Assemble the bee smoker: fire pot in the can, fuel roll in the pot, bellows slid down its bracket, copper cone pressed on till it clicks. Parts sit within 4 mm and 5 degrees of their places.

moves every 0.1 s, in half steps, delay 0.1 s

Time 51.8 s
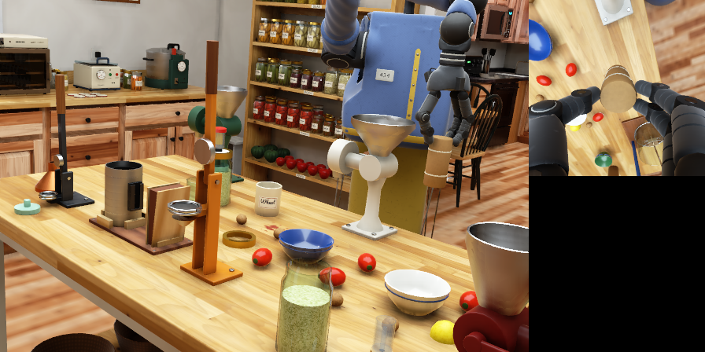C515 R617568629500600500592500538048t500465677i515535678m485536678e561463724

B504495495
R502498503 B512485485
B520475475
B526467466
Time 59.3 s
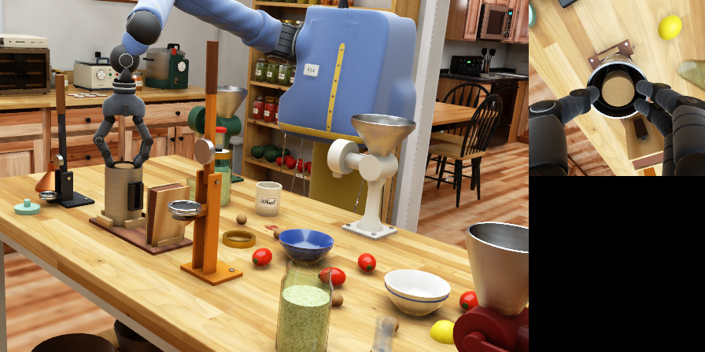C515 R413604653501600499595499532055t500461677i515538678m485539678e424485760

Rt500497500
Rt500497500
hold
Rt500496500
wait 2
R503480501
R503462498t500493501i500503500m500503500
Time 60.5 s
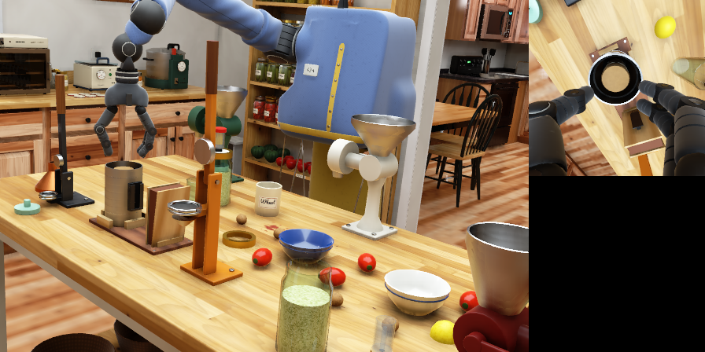C515 R417595650500600499593500536067t500454677i515543678m485543678e430479756

R533490470500488500500t500497500i500505500m500504500
R533494472500488500500t500497500m500504500
R535498473500486500500t500495500i500505500m500505500
R536498470500488500500t500496500
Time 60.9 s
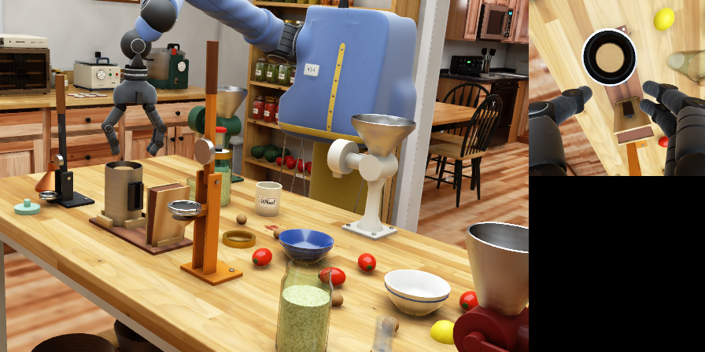C515 R424594642501600500589499546076t500450677i515548678m485548678e437479750

R536498470498488501500t500494500i500506500m500506500
R534500471498488501500t500496500i500504500m500504500
R534500471500488500500t500494500i500506500m500506500
R534502471500488500500t500496500i500504500
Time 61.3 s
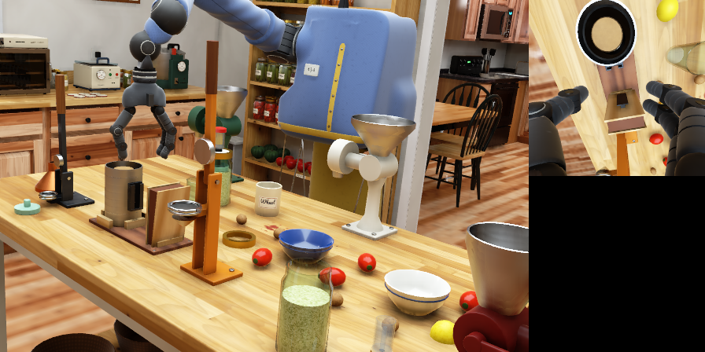C515 R431594636501600500585499553086t500445677i515553678m485553678e444481744

R536502470498488501500t500494500i500506500m500506500
R536504470499488503500t500496500
R534502471500488500500t500494500i500506500m500506500
R535504473500486500500t500497500i500504500
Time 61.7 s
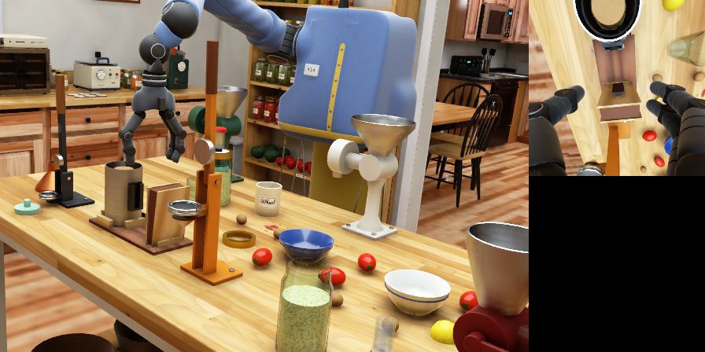C515 R439595628501600500578499562099t500438677i515560678m485560678e452483738

R533504472498486501500t500494500i500506500m500506500
R534506471498488501500t500497500i500503500m500503500e537540463
R533508472500488500500t500494500i500506500m500506500
R534514474500488500500t500498500i500503500m500503500
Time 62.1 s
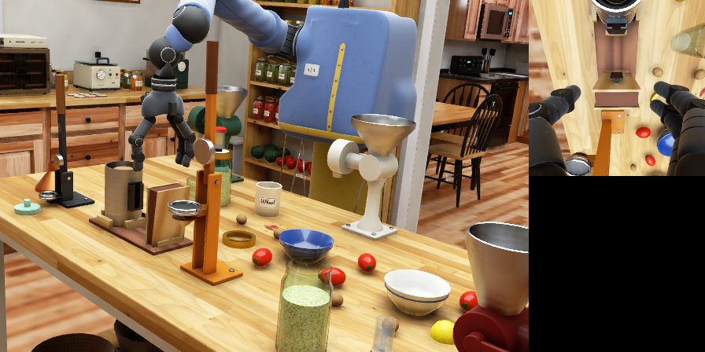C515 R446597622501600500572499570110t500433677i515565678m485565679e459488732

R528516480498490501500t500495500i500505500m500505500
R520516486498494501500
R509510495500496500500
hold
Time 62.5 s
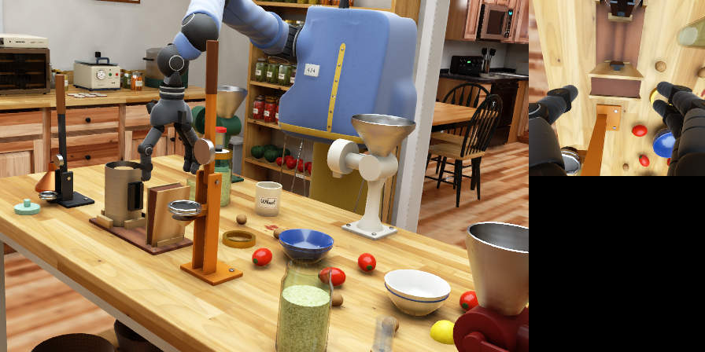C515 R450601618501600500568500573118t500429677i515569678m485569679e463491729

hold
hold
R504512502499504503500t500503500i500499500
R504526502499506503500t500508500i500496500m500497500
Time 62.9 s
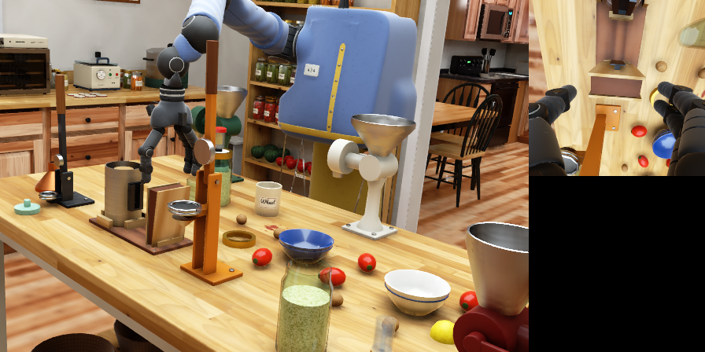C515 R449601618500600500568500574119t500428677i515570678m485570679e463492729

R505536502500504500500t500503500i500499500m500500499
R503536501500502500500t500508501i500494501m500495501e500548488
R504536502t500499500i500498500m500498500e501554486
R504534502t500502500i500496500m500496500e503542489
